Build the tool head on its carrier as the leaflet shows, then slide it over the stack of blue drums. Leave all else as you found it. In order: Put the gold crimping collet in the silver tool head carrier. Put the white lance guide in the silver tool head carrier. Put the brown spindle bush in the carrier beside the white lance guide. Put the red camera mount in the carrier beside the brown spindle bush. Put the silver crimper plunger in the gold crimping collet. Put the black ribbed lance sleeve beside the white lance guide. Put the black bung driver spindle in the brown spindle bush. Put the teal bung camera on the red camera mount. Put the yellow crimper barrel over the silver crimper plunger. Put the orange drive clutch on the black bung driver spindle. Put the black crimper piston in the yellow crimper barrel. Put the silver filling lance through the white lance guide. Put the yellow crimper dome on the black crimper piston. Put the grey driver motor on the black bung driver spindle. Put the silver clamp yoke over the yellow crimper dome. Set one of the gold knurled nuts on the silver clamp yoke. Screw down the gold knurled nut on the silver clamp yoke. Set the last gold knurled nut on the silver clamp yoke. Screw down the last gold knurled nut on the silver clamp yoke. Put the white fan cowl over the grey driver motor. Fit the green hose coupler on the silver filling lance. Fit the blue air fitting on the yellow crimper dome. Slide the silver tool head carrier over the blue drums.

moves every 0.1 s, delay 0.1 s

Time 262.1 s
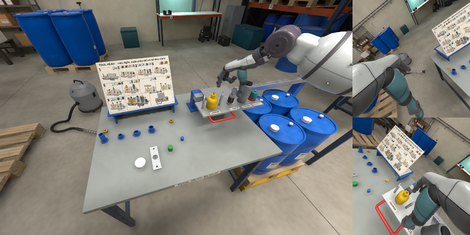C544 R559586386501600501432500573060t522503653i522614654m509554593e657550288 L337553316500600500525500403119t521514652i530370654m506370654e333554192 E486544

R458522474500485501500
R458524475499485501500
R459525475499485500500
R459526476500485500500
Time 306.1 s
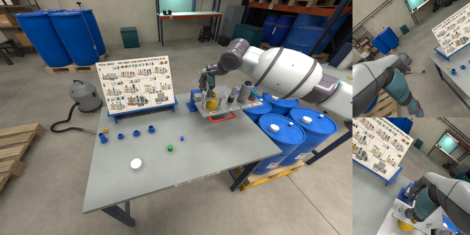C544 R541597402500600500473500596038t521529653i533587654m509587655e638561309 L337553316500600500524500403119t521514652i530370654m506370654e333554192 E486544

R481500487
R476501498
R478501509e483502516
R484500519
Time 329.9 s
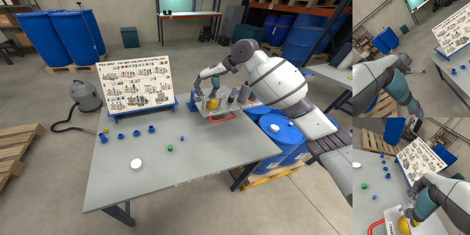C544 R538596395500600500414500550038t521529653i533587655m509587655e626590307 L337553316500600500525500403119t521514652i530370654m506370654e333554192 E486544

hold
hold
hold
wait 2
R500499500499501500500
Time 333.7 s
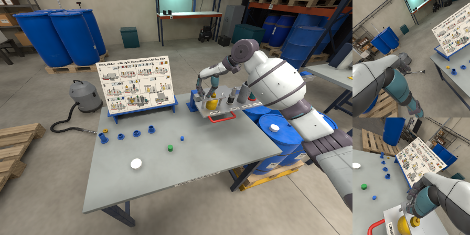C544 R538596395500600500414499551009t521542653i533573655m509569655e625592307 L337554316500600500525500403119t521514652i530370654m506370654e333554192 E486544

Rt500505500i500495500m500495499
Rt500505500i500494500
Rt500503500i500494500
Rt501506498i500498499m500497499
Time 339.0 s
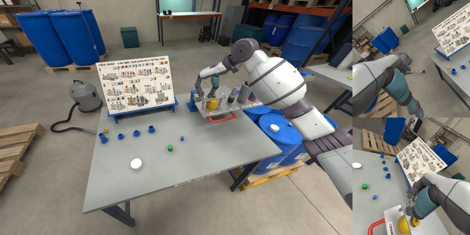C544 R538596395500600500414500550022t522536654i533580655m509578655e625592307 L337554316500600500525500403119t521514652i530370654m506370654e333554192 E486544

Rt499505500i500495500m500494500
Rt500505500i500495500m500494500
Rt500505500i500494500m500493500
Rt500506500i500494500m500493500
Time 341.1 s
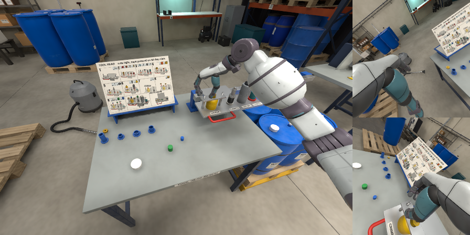C544 R538596395500600500414500550039t521529653i534587655m509587654e625592307 L337554316500600500525500403119t521514652i530370654m506370654e333554192 E486544

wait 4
R500499500
R500499500500502500500
R500499500500518500500
R500500500500537500500
R500500499500547500500
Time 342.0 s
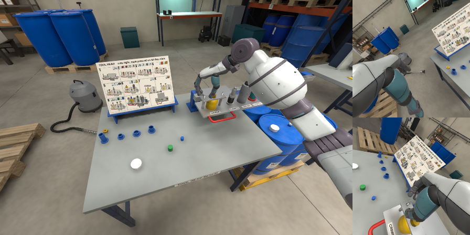C544 R538596395500600499420500559039t521529653i534587655m509587654e626592306 L337554316500600500525500403119t521514652i530370654m506370654e333554191 E486544

R499500499500549500500
R498500500501535500500
R498500501501515499500
hold
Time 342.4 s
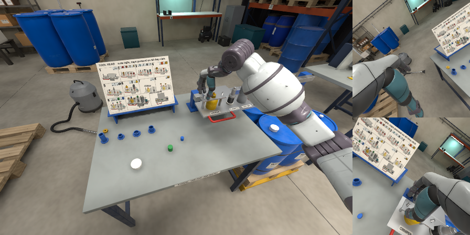C544 R538596396499600499470500595039t521529653i534587655m509587654e625594306 L337554316500600500525500403119t521514652i530370654m506370654e333554192 E486544

hold
R500500499501500500500
hold
R500500500
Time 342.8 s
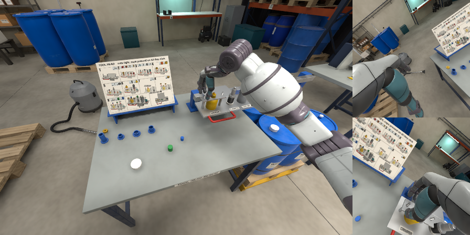C544 R538596395500600500473500596039t521529653i534587655m509587654e625594306 L337554316500600500525500403119t521514652i530370654m506370654e333554192 E486544

hold
hold
Re505493501
Re513481501
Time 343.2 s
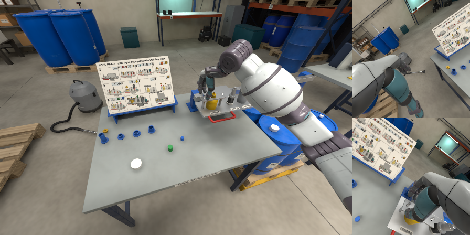C544 R538596395500600500473500596039t521529653i534587655m509587654e625593306 L337554316500600500525500403119t521514652i530370654m506370654e333554192 E486544

Re518473501
Re518471501
Re517471500
Re515471500
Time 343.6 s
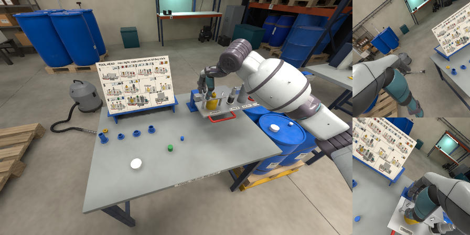C544 R538595395501600501473500596039t521529653i534587655m509587654e631584306 L337553316500600500525500403119t521514652i530370654m506370654e333554192 E486544

R500500500499500501500e513472500
R500501499e512474500
Re511474500
Re509475500
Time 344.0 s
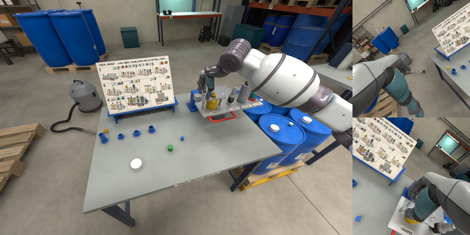C544 R538596395500600500473500596039t521529653i534587655m509587654e638569307 L337553316500600500525500403119t521514652i530370654m506370654e333554192 E486544

Re508476500
Re507476500
Re506477500
Re505478500
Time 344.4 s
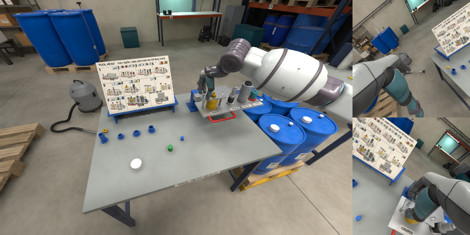C544 R538595395500600500473500596039t521529653i534587655m509587654e640562307 L337553316500600500525500403119t521514652i530370654m506370654e333554192 E486544

Re504479500
Re505479499
Re503480500
Re504480499
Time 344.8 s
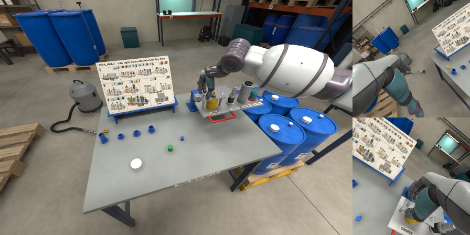C544 R538595395500600500473500596039t521529653i534587655m509587654e642552307 L337553316500600500525500403119t521514652i530370654m506370654e333554192 E486544

R500500500e502479500
Re502479500
Re501482500
hold
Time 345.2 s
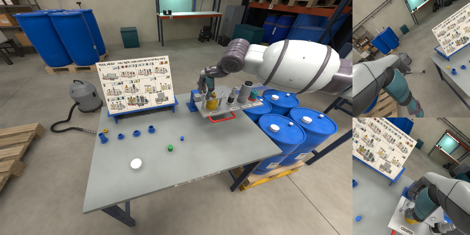C544 R538595395500600500473500596039t521529653i534587655m509587654e643543307 L337553316500600500525500403119t521514652i530370654m506370654e333553192 E486544

hold
hold
hold
R499494500
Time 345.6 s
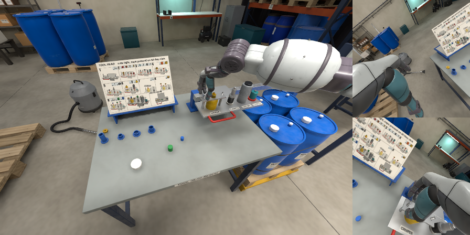C544 R538596395500600500473500596039t521529653i534587655m509587654e643542307 L337554316500600500525500403119t521514652i530370654m506370654e333554192 E486544

R497489499t500497500i500503500m500503500
R486492498500498500500t500493500i500507500m500507500
R474500497500496500500t500492500i500508500m500508500e488498513
R460507496500494500500i500505500e479500521
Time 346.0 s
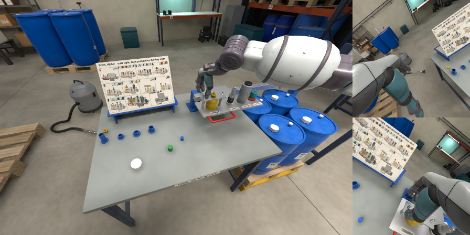C544 R532593395500600500470500595051t521523654i534594655m509594654e640541310 L337553316500600500525500403119t521514652i530370654m506370654e333554192 E486544

R451510494500492500500e473503525
R446513493500491500500e470507526
R445513493501491500500e468506526
R445513492501492501500e467506525
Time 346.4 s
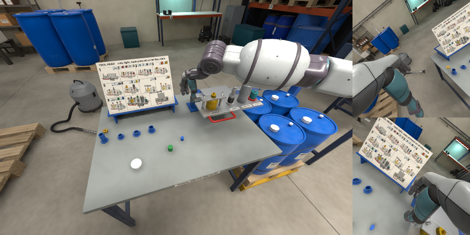C544 R513598392500600500460500592055t521520653i534595655m509596654e631542318 L337554316500600500525500403119t521514652i530370654m506370654e333554192 E486544

R445513492501492501500e465507524
R445513493501491501500e463508523
R445514494500491501500e461510522
R446514494500491501500e461510520
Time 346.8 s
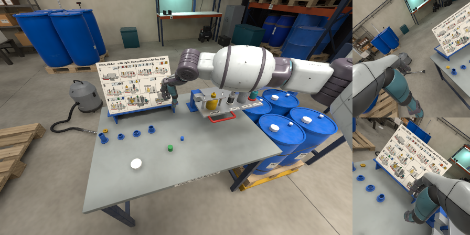C544 R489603389499600501448499586055t521520653i534595655m509596654e616545329 L337554316500600500525500403119t521514652i530370654m506370654e333554192 E486544

R446513494501492501500e459507519
R446513494501492501500
R445513494501491501500
R445514496501491501500e455509514
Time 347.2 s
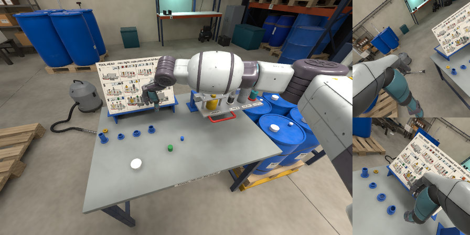C544 R463609387499600501437499577055t521520653i534595655m509596654e593550339 L337553316500600499525500403119t521514652i530370654m506370654e333554192 E486544

R446515496501492501500e455508512
R446514497501492501500e453508510
R446515497501491501500e454512507
R445514498501491501500e452511505
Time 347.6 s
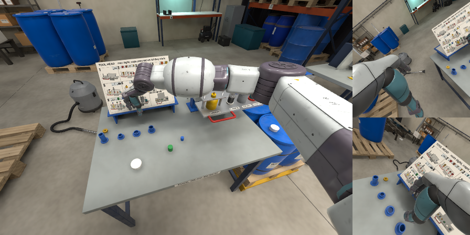C544 R442615385499600501428498570055t521520653i534595655m509596654e578552343 L337553316500600499525500403119t521514652i530370654m506370654e333554192 E486544

R445515499501492501500e451510503
R446515500501492501500e451510501
R446517500501491501500e449510499
R447519500501491502500e450512496
